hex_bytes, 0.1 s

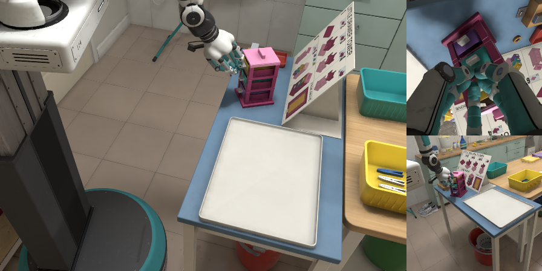R 125 690 995, 56 82 13, 80 -57 18, 10, tips 0 -13 147, 13 -4 147, 8 10 147, -8 10 147, -12 -4 147. Base. Camera 830, 2 71 70, 100 -3 0

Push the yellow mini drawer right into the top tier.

7FD7E27E6800800800EFE800800800800800800800800800800800800800800800800800800
